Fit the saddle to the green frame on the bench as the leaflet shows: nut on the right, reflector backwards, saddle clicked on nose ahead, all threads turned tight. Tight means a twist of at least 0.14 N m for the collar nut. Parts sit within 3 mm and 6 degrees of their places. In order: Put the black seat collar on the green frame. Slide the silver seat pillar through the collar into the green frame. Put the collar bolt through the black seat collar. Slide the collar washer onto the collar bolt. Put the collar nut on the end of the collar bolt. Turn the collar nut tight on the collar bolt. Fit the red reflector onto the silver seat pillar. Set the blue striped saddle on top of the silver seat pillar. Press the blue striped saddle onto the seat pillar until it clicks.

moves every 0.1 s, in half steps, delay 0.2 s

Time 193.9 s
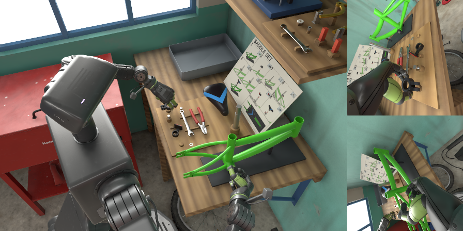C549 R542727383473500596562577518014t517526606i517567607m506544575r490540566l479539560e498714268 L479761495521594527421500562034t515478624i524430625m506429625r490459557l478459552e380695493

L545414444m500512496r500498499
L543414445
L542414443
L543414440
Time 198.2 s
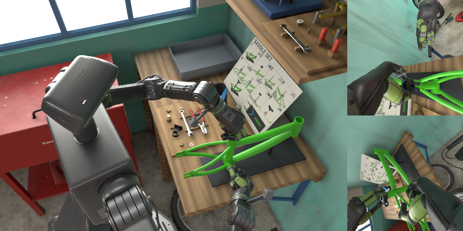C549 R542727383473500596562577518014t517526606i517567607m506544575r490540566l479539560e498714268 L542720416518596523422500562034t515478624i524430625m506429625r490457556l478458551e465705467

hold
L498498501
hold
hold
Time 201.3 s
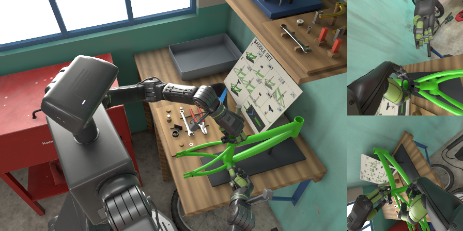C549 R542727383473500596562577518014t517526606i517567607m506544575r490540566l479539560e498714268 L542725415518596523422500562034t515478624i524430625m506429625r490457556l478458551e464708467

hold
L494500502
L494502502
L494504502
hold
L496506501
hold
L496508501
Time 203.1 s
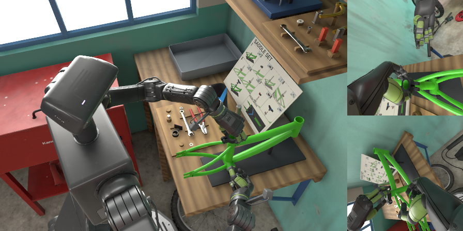C549 R542727383473500596562577518014t517526606i517567607m506544575r490540566l479539560e498714268 L542725416518596523422500562034t515478624i524430625m506429625r490457556l478458551e464708467

L499498498
L497496497
L496498495
L497500497
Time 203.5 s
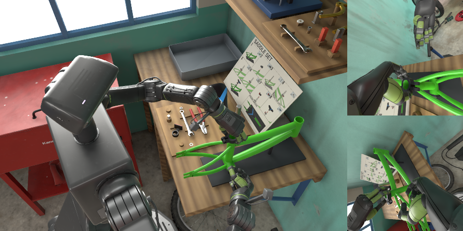C549 R542727383473500596562577518014t517526606i517567607m506544575r490540566l479539560e498714268 L542725415518596523422500562034t515478624i524430625m506429625r490457556l478458551e465708467

L497502497
L497504497
hold
L497504497
L496502495
L492500497
L496502500
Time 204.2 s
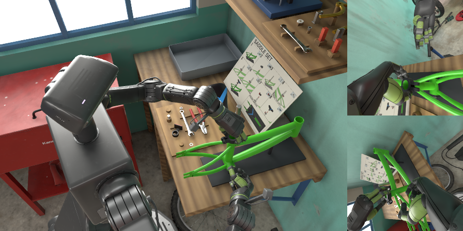C549 R542727383473500596562577518014t517526606i517567607m506544575r490540566l479539560e498714268 L542725415518595523421500562034t515478624i524430625m506429625r490457556l478458551e465708466

hold
L496504500
L496506500
hold
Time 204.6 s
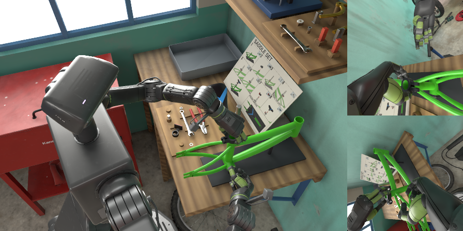C549 R542727383473500596562577518014t517526606i517567607m506544575r490540566l479539560e498714268 L542725415518595523422500562034t514478624i524430625m506429625r490457556l478458551e464708467

hold
L492502501
L490502502
L493502503
L493500503t505475494i498513497
L494502502
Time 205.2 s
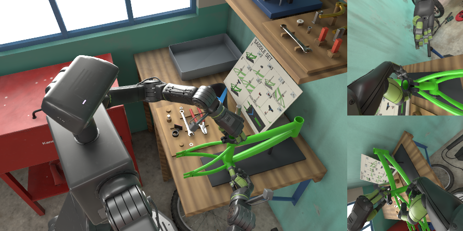C549 R542727383473500596562577518014t517526606i517567607m506544575r490540566l479539560e498714268 L542725415519595523422500562034t514478624i524430625m506428625r490457556l478458551e464708467

L496504501
hold
L496506501
hold
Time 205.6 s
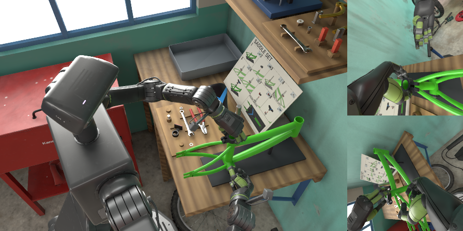C549 R542727383473500596562577518014t517526606i517567607m506544575r490540566l479539560e498714268 L542725415519596523422500562034t514477624i523430625m506428625r490457556l478458551e464708467

L496504506
L495502508
hold
L498500507
hold
L498504505
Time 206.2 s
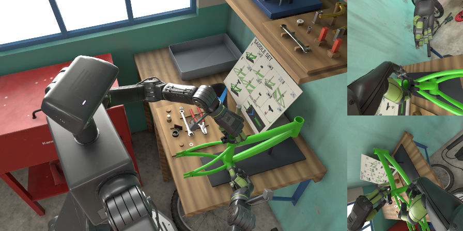C549 R542727383473500596562577518014t517526606i517567607m506544575r490540566l479539560e498714268 L542725415518596523422500562034t515477624i523429625m506428625r490457556l478458551e464708467

hold
L497506503
hold
L498506505
L500504506
hold
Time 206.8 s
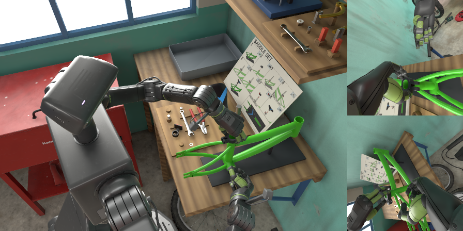C549 R542727383473500596562577518014t517526606i517567607m506544575r490540566l479539560e498714268 L542725416518596523422500562034t516477624i523429626m506428625r490457556l478458551e464708467

L503502507t502476493
L501500504
L499502503500500500500
hold
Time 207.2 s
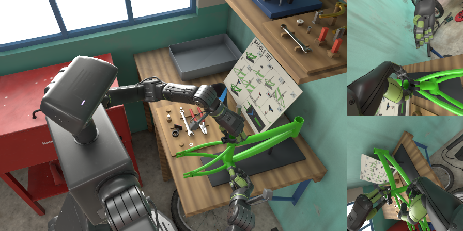C549 R542727383473500596562577518014t517526606i517567607m506544575r490540566l479539560e499714268 L542725416518596523422500562034t516478624i523429625m506429625r490457556l478458551e464708467

L497504503
L497506503
Lt501476493m500512497
L501504502
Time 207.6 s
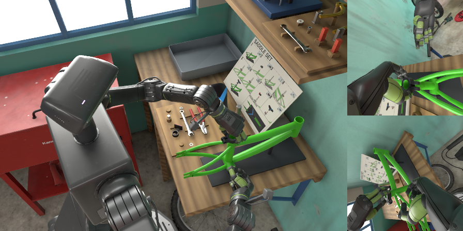C549 R542727383473500596562577518014t517526606i517567607m506544575r490540566l479539560e498714268 L542725416518596523422500563034t516478624i523430625m506429625r490457556l478458551e464708467

L503502501
L503502503
L501500502
L498500501
L498502501t500474493
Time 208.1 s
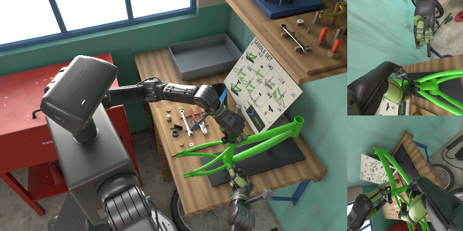C549 R542727383473500596562577518014t517526606i517567607m506544575r490540566l479539560e498714268 L542725415518596523422500563034t516479624i523431625m506430625r490457556l478458551e465708467

L498504501
hold
L496506501
L498504501
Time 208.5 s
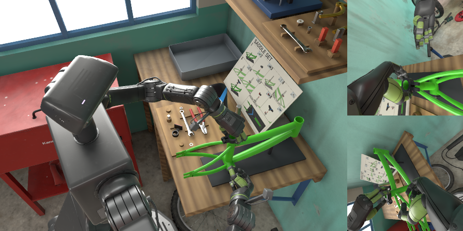C549 R542727383473500596562577518014t517526606i517567607m506544575r490540566l479539560e498714268 L542725415518596523422500562034t515479624i523431625m506429625r490457556l478458551e465708466

L499502498
hold
L497500499
L497498499
L497500499
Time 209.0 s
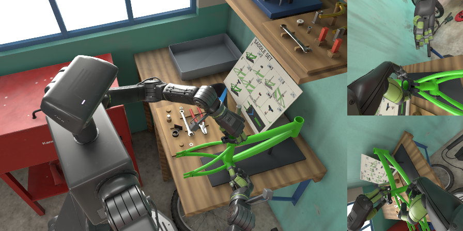C549 R542727383473500596562577518014t517526606i517567607m506544575r490540566l479539560e498714268 L542725415518596523422500562034t514479624i523431625m506430625r490457556l478458551e465708466

L497502499
L497504499
L496504500t503474493i499511497
hold
hold
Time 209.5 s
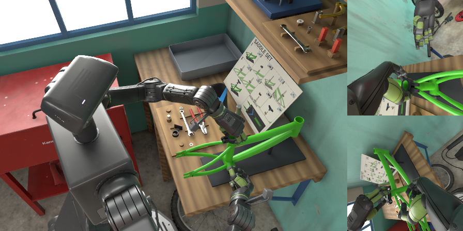C549 R542727383473500596562577518014t517526606i517567607m506544575r490540566l479539560e498714268 L542725415518596523422500562034t513479624i523431625m506429625r490457556l478458551e465708466

L495502498
L493502498t504474493
L491500499
L491498499
L491498499t505474492
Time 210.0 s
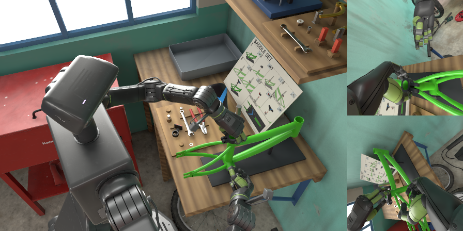C549 R542727383473500596562577518014t517526606i517567607m506544575r490540566l479539560e498714268 L542725415518596523422500562034t513478624i523431625m506429626r490457556l478458551e464708467

L489496500
L494498500
L496502500
L496504500t505476493i498514496m500514495
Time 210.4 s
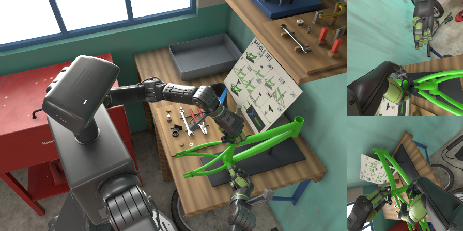C549 R542727383473500596562577518014t517526606i517567607m506544575r490540566l479539560e498714268 L542725415518596523422500562034t513477624i524430625m506428626r490457556l478458551e464708467

L496506500
L496508500
L494506500
L490504502
L493502503
